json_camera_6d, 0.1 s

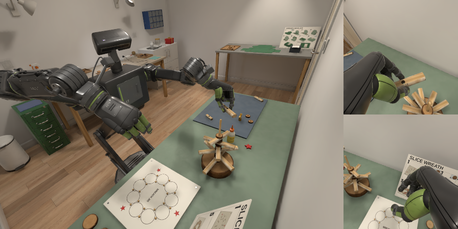R -87 41 488, 35 54 76, 80 26 -54, 18, tips 15 23 124, 15 70 125, 6 43 75, -10 40 66, -21 39 60. L 234 -27 685, 24 96 15, -94 27 -19, 7, tips 16 -31 125, 15 -62 126, 7 -44 67, -10 -42 59, -22 -41 53. Base. Camera 671, -9 -83 -55
{"right": {"position": [-0.087, 0.041, 0.488], "rotation": [0.492, -0.799, 0.347, 0.799, 0.256, -0.544], "gripper": 0.018, "thumb": [0.015, 0.023, 0.124], "index": [0.015, 0.070, 0.125], "middle": [0.006, 0.043, 0.075], "ring": [-0.010, 0.040, 0.066], "little": [-0.021, 0.039, 0.060]}, "left": {"position": [0.234, -0.027, 0.685], "rotation": [0.225, 0.094, -0.970, -0.944, 0.265, -0.194], "gripper": 0.007, "thumb": [0.016, -0.031, 0.125], "index": [0.015, -0.062, 0.126], "middle": [0.007, -0.044, 0.067], "ring": [-0.010, -0.042, 0.059], "little": [-0.022, -0.041, 0.053]}, "base": [0.000, 0.000, 0.000]}

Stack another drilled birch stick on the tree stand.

{"right": {"position": [-0.087, 0.041, 0.488], "rotation": [0.492, -0.799, 0.347, 0.799, 0.256, -0.544], "gripper": 0.018, "thumb": [0.015, 0.024, 0.124], "index": [0.015, 0.070, 0.125], "middle": [0.006, 0.043, 0.075], "ring": [-0.010, 0.040, 0.066], "little": [-0.021, 0.039, 0.060]}, "left": {"position": [0.204, -0.025, 0.666], "rotation": [0.195, 0.103, -0.975, -0.955, 0.248, -0.165], "gripper": 0.000, "thumb": [0.017, -0.038, 0.124], "index": [0.016, -0.055, 0.124], "middle": [0.007, -0.044, 0.067], "ring": [-0.010, -0.042, 0.060], "little": [-0.022, -0.040, 0.054]}, "base": [0.000, 0.000, 0.001]}
